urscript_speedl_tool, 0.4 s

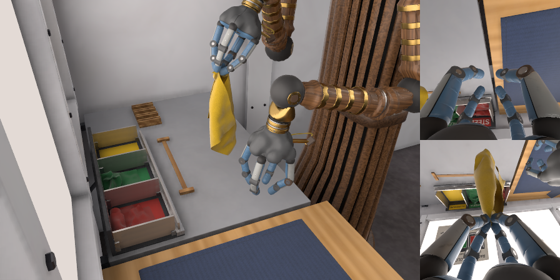R 22 389 1001, -48 82 -31, -29 -49 -83, 8, tips 0 -12 180, 14 1 181, 1 15 181, -9 -1 179. L 133 654 784, -17 98 -4, 83 12 -54, 44, tips 0 32 178, 31 0 179, 0 -32 179, -32 0 179. Base. Camera 794, -1 54 84, 100 2 0

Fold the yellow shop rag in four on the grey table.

speedl(in_tool([0.005, 0.009, -0.002, -0.02, 0.00, 0.00]), a=5) # right
rq_move(255) # right
set_thumb([0.000, 0.000, 0.000]) # right
set_index([0.000, 0.000, 0.000]) # right
set_middle([0.000, 0.000, 0.000]) # right
set_ring([0.000, 0.000, 0.000]) # right
speedl(in_tool([0.000, 0.000, 0.000, 0.00, 0.00, 0.00]), a=5) # left
rq_move(198) # left
set_thumb([0.000, 0.000, 0.000]) # left
set_index([0.000, 0.000, 0.000]) # left
set_middle([0.000, 0.000, 0.000]) # left
set_ring([0.000, 0.000, 0.000]) # left
set_base([0.000, 0.000, 0.000])
